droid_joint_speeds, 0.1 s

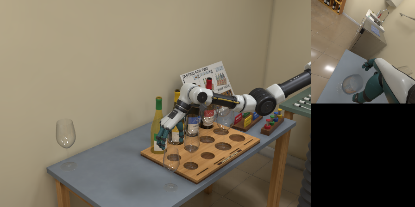R joints 58 16 50 18 -72 -14, 684 -374 226, 0 0 -100, 100 6 0, 81, tips 15 -1 124, 24 95 125, 6 95 125, -10 40 66, -22 39 60. Torso joints 403. Base. Camera 1445 788 989, -47 -79 -39, -86 51 0

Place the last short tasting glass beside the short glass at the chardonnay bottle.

[-0.01, 0.00, -0.13, 0.02, 0.13, -0.04, 0.15, 0.000, 0.000, 0.000, 0.000, 0.000, 0.000, 0.000, 0.000, 0.000, 0.000, 0.000, 0.000, 0.000, 0.000, 0.000, 0.000, 0.000, 0.000, 0.00]
